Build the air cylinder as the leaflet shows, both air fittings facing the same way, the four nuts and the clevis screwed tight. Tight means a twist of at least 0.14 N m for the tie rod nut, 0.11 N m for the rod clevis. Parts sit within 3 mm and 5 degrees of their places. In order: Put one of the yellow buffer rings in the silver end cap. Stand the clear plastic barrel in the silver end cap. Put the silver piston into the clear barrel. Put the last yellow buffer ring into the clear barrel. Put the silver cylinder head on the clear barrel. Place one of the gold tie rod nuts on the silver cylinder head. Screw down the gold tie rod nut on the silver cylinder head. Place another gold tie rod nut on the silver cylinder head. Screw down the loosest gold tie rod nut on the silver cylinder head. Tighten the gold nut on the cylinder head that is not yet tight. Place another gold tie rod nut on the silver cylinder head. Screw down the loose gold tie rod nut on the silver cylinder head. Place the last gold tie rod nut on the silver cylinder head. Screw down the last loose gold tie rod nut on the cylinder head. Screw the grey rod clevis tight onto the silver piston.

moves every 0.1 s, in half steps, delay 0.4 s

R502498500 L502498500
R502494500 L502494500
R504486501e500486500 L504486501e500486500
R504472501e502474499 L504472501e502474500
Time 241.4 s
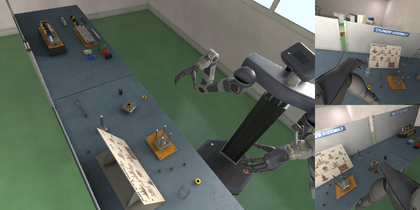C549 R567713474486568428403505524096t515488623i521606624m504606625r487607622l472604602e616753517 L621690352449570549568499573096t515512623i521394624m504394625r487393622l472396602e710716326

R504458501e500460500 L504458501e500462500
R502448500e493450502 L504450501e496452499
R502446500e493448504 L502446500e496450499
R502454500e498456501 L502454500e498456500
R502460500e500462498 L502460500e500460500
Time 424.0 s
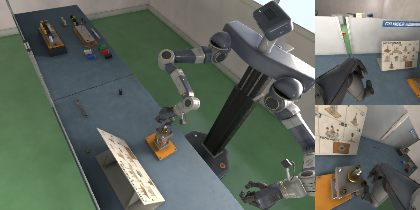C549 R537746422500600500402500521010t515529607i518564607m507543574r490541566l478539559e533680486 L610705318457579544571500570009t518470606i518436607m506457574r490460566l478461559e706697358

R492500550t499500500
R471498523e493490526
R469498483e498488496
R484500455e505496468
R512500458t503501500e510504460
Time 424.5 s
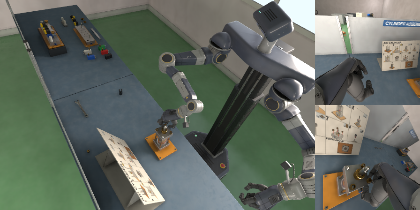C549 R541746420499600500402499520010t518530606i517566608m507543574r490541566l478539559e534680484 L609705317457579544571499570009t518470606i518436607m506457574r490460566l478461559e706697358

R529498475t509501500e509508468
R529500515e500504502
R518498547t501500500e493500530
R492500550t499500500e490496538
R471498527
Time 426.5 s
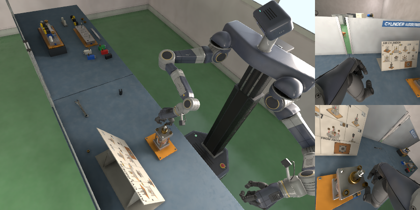C549 R537746421500600501402500520010t510529607i518564608m507543574r490541566l478539559e534679485 L610704319457579544571500570009t518470606i518436607m506457574r490460566l478461559e706697358

R473498529t499500500
R471498487
R484498455
R512500456
R529500471t509501500e507502470
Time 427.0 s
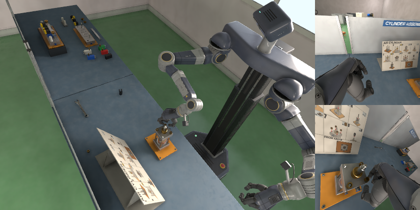C549 R540746422500600500402500520009t518530606i517565608m507543574r490541566l478539559e533679486 L609705318457579544571499570009t518470606i518436607m506457574r490460566l478461559e706697358

R529502513t505501499e500500498
R518498547t501500500e493498528
R492498552
R473498529
R471498487
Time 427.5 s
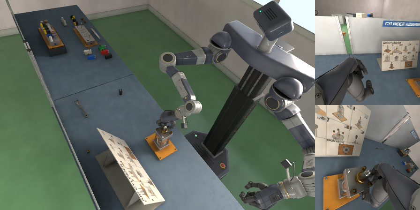C549 R538746417500600500402500520010t516529606i518564608m507543574r490541566l478539559e535680481 L610705318457579544571500570009t518470606i518436607m506457574r490460566l478461559e706697358

R484498455
R510500456
R527500473t508501500e507502470
R529502515t504501499e500498498
R518498547t501501500
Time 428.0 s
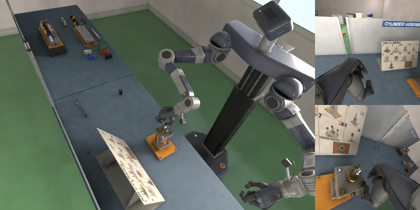C549 R537746422500600500402500520009t516529606i518564608m507543574r490541566l478539559e533679487 L610704319457579544571500570009t518470606i518436607m506457574r490460566l478461559e706697358

R492498550
R473498527t499500500
R469498487
R484500455
R512500456
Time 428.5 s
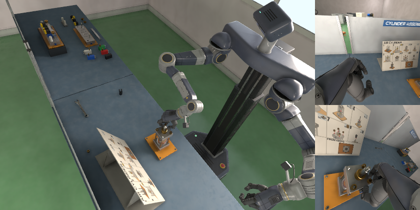C549 R541746420499600500402499520010t518530606i517566608m507543574r490541566l478539559e534679484 L609705317457579544571499570009t518470606i518436607m506457574r490460566l478461559e706697358

R529500473t509501500e507498468
R529500515
R518498547
R492498550t499500500
R473498527t499500500
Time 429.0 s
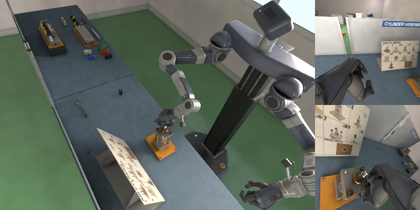C549 R537745418500600500402500520010t515528607i518564608m507543574r490541566l478539559e534680483 L610704319457579544571500570009t518470606i518436607m506457574r490460566l478461559e706697358

R469498487
R480500457
R492500462
R493500476t510501500
Rt509504498
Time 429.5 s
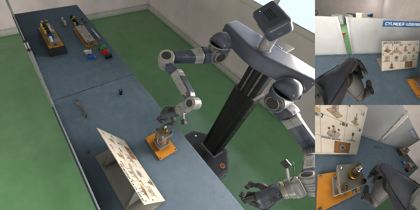C549 R538746423500600499402500520009t517530606i518564608m507543574r490541566l478539559e533679487 L609704318457579544571500570009t518470606i518436607m506457574r490460566l478461559e707697358

hold
Rt500501499
hold
R502498504
R502498504t499499500
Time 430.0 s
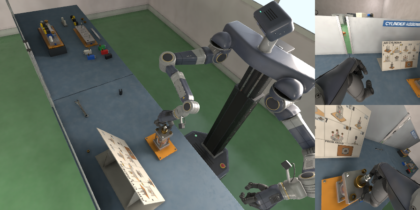C549 R535746416500600500402500520009t518529607i518564608m507543574r490541566l478539559e534680483 L609705317457579544571499570009t518470606i518436607m506457574r490460566l478461559e706697358

Rt499499501
hold
Rt499500501
hold
R508498502t499500500
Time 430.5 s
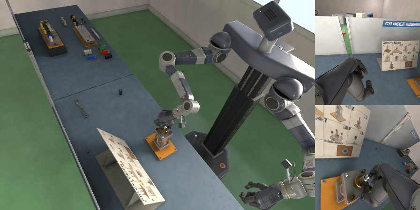C549 R535745417499600500402499520008t519530606i518564608m507543574r490541566l478539559e534679483 L610705318457579544571500570009t518470606i518436607m506457574r490460566l478461559e706697358

R526498499t498500500e503496486
R538500504
R531500527t499500500
R512500547t501500500
R486500541
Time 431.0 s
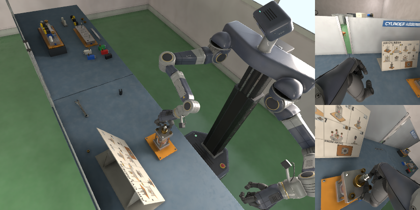C549 R536745417500600500402500520009t518530607i518564608m507543574r490541566l478539559e534679483 L609705318457579544571499570009t518470606i518436607m506457574r490460566l478461559e706697358

R467498515
R469500477e501490488
R488500455
R516498463
R529498485t506502498
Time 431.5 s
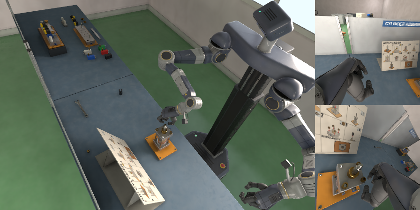C549 R540745423499600500402500520009t517530607i518564608m507543574r490541566l478539559e533680487 L609705318457579544571499570009t518470606i518436607m506457574r490460566l478461559e706697358

R529500525
R512498549
R490500548t499500500e490492538
R469498517e493486522
R471498477
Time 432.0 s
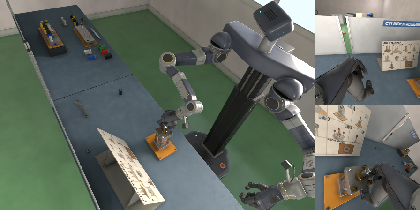C549 R540745417499600499402499520009t518530606i518565608m507543574r490541566l478539559e535680481 L609705317457579544571499570009t518470606i518436607m506457574r490460566l478461559e706697358

R488500455
R516500461t503501500
R531500483t507502499
R531500525
R512498551t501500500e491494534
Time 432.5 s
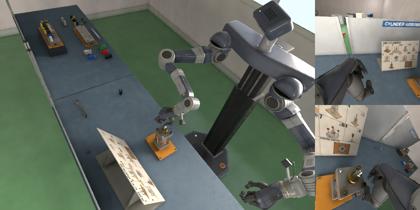C549 R537745421500600500402500520010t512529607i518564608m507543574r490541566l478539559e533678486 L610704318457579544571500570009t518470606i518436607m506457574r490460566l478461559e706697358

R488500550
R469496517t499500500
R471498477
R488500455
R516500461t503501500
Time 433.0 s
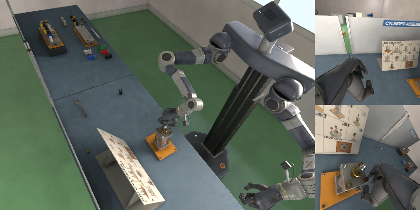C549 R541746423500600500402500520009t518530606i517565608m507543574r490541566l478539559e534679485 L609705318457579544571499570009t518470606i518436607m506457574r490460566l478461559e706697358

R529500483t507502499
R529500525e498500508
R512498549t501500500e491492532
R490500548t499500500
R469498517t499500500
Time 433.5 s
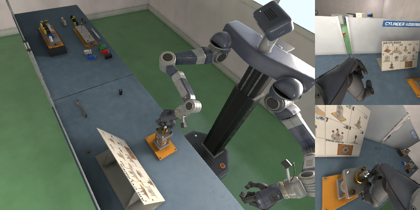C549 R539745417500600500402500520009t517529607i518564608m507543574r490541566l478539559e534679482 L610705318457579544571499570009t518470606i518436607m506457574r490460566l478461559e706697358

R471498477
R488500455
R514500463t503501500
R525498485t508502499
R525500525t503501499e498498508
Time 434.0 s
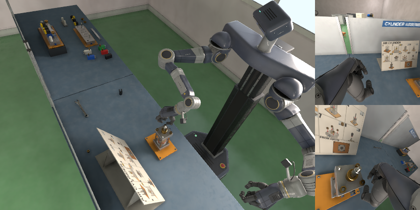C549 R537745423499600500402500520009t517530606i518564608m507543574r490541566l478539559e533679488 L610704319457579544571500570009t518470606i518436607m506457574r490460566l478461559e707697358

R512498549t500500499
R492498540t499500500i500499500
R477498511
R477500475
R490500456
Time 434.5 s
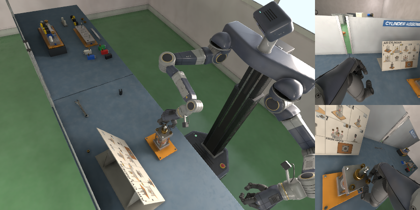C549 R540746420499600500402499520009t519530606i517565608m507543574r490541566l478539559e534679483 L609705317457579544571499570009t518470606i518436607m506457574r490460566l478461559e706697358

R512498464
R522500491t504501499e505498480
R523500527
R510498548
R492500542t499500500
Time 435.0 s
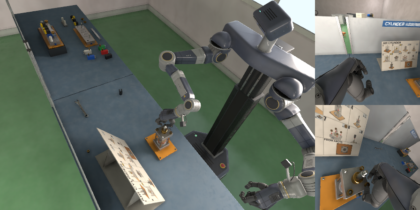C549 R537745418500600500402500520010t516529607i518564608m507543574r490541566l478539559e534679484 L610705318457579544571500570009t518470606i518436607m506457574r490460566l478461559e706697358

R475498511t499500500
R477498473
R490500456
R512500464e508498464
R523500483t509500501
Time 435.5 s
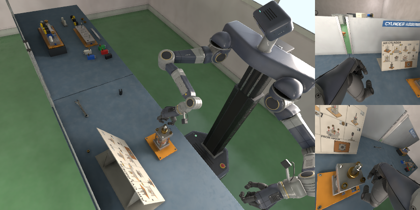C549 R539745424500600500402500520009t518529606i518564608m507543574r490541566l478539559e533679487 L609705318457579544571500570009t518470606i518436607m506457574r490460566l478461559e706697358

R523500521t505500500
R512498547t501500500
R492498542
R477498515
R477500475e503492482
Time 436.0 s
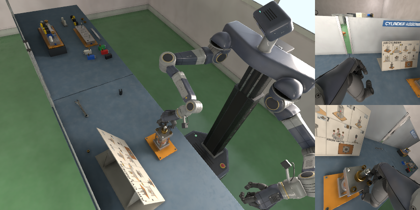C549 R540746418500600500402500520009t517530606i517565608m507543574r490541566l478539559e534679482 L609705317457579544571499570009t518470606i518436607m506457574r490460566l478461559e706697358

R488500455
R510498462
R523500481t509500501
R523502523t504500500
R512498547t501500500
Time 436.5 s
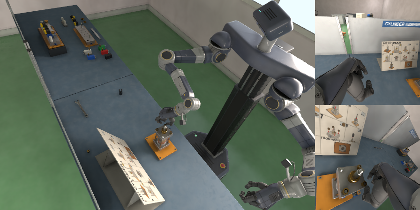C549 R537745421500600501402500520009t512530606i518564608m507543574r490541566l478539559e533679486 L610704318457579544571500570009t518470606i518436607m506457574r490460566l478461559e706697358

R492498542t499500500e491490534
R477498515
R477498475
R488500455
R503500468
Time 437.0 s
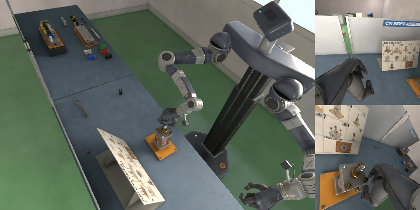C549 R540746423500600500402500520009t518529607i517565608m507543574r490541566l478539559e534680485 L609705318457579544571499570009t518470606i518436607m506457574r490460566l478461559e706697358

R511500484t509501500
R510502508t506501499
R507498520t502501500
Rt499500500
R502498510
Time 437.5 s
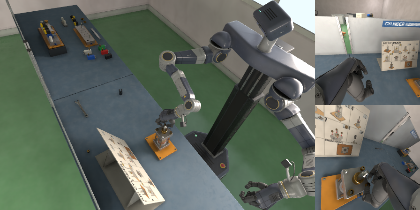C549 R538745418500600500402500520010t516529607i518564608m507543574r490541566l478539559e534679483 L610705318457579544571500570009t518470606i518436607m506457574r490460566l478461559e706697358

hold
R502500502
hold
hold
hold
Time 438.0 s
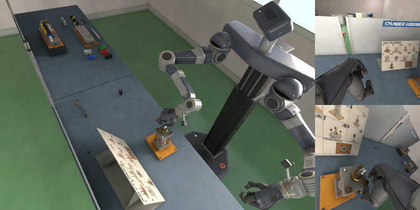C549 R539745420499600500402500520009t517530607i518564608m507543574r490541566l478539559e534679484 L610705318457579544571500570009t518470606i518436607m506457574r490460566l478461559e706697358

hold
hold
R498500500
R498502498
hold
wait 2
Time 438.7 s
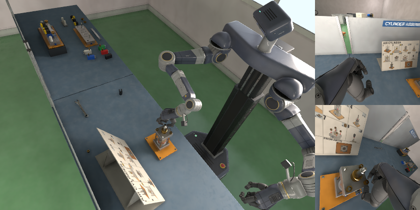C549 R539745420500600500402500520009t517530607i518564608m507543574r490541566l478539559e534679484 L609705318457579544571500570009t518470606i518436607m506457574r490460566l478461559e706697358

R500498502500468500500e493482522
R500500502500436500500
R500500502500424500500e487470564
R500500502498424500500e491466566
R500500502498424500500
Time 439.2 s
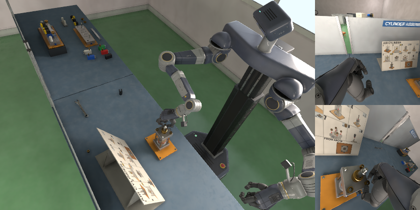C549 R539746420500600500401500517009t517530607i518564608m507543574r490541566l478539559e534680484 L609705318457579544571499570009t518470606i518436607m506457574r490460566l478461559e706697358

R500500500500430500500e497470564
R500500500500456500500
R500500502498484500500
hold
hold
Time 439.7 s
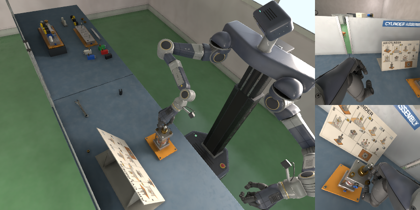C549 R538746419500600500414500449009t517530607i518564608m507543574r490541566l478539559e531671500 L609705318457579544571500570009t518470606i518436607m506457574r490460566l478461559e706697358

hold
R500498502500500500500t500505500i500495500
hold
Ri500495500
Rt501498500i501495500
Ri501495500
Rt501504497i501494497
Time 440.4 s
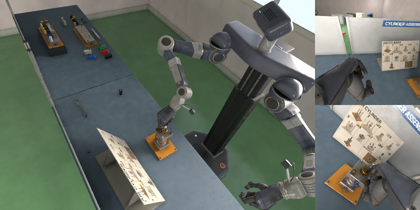C549 R538746419499600500421499438008t517530607i518564608m507543574r490541566l478539559e531669505 L609705318457579544571499570009t518470606i518436607m506457574r490460566l478461559e706697358

Rt502518490i503485489m500500497r500500498l501501498
Rt502522488i504483487r500500497
Rt502516492i503487491m500500497l501501497
Rt502518489i503484488m500500497r500500497
R502498502500512500500t503521487i505481486m500500497r500500497l500500498
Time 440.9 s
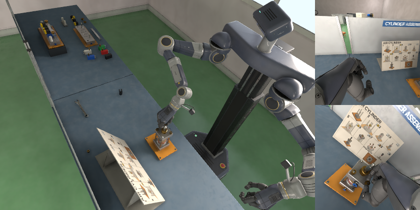C549 R538746419499600500421499438004t518531607i519557609m507543574r490541566l478539559e531669505 L609705318457579544571499570009t518470606i518436607m506457574r490460566l478461559e706697358

R502498504500532500500t503524484i505478482m500500497l500500498
R502498502500544498500t504526481i506476479m500500497r500500497l500500498e500518460
R502500504500550498500t505529478i507474476m500500497l500501498
R502500504500550500500t506530476i507473474m500500497r500501497l500501498
R502500504500550500500m500500497l500501498e504518454
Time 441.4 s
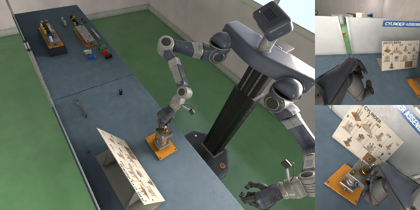C549 R538746419499600500419499441002t517533606i519558608m507543569r490541562l479540556e531669505 L609705318457579544571500570009t518470606i518436607m506457574r490460566l478461559e706697358

R500500504500538500500t506529477m500501498l500501498
R500500504502518500500m500501498r499501498
hold
R498500504500502500500
hold
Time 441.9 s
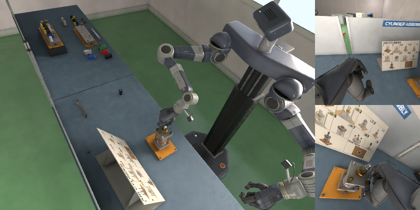C549 R538746419500600499402499481002t515535606i519559608m507543565r490541558l479541553e532675493 L610705318457579544571500570009t518470606i518436607m506457574r490460566l478461559e706697358

hold
R498498504t506523486i505476482m500501500r500501500
Rt502509495i501491495m500501500
Rt500499500i500501500m500499500r500499500
Rt500498500i500502500m500499500r500499500
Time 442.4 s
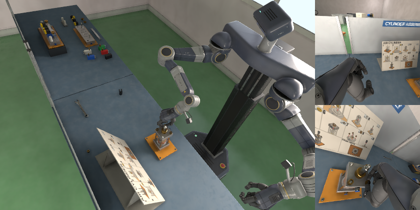C549 R538746419499600500401499489002t515535607i519559608m507545563r490542556l478542551e532676491 L609705318457579544571499570009t518470606i518436607m506457574r490460566l478461559e706697358

Rt500497500i500504500
R500498502t500496500i500505500
Rt500496500
Rt500497499
R502498500t501499500m500500504r500500503l501498502
Rt502501500i499500500m500500506r500499504l501498503
Rm500501507r500501505l501498506
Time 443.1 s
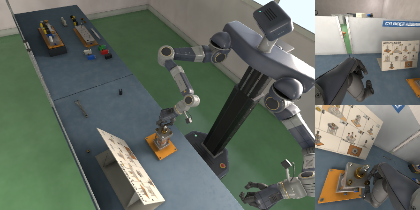C549 R538746420499600500401499490008t514530607i518563608m507544563r490542556l478542551e532676491 L609705318457579544571500570009t518470606i518436607m506457574r490460566l478461559e706697358

Rt502501500m499500506r500499505
Rm499499505r500499504
Rr500498503l500500502
R500482504m500500502r500500502l500500502
R500452508498500500500i500499499r500500502
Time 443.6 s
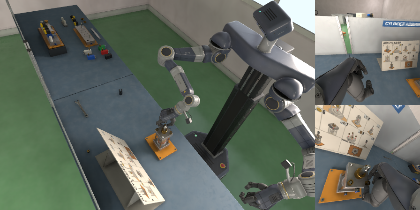C549 R538746419499600500401499489010t516529607i517565608m507544569r490541561l479539556e532676491 L609705318457579544571499570009t518470606i518436607m506457574r490460566l478461559e706697358

R487436527492496498500e494466552
R465442559484492497500e495464612
R450452582478490497500e507470652
R446456590476488495500e531482670
R446456588476488495500e555486669
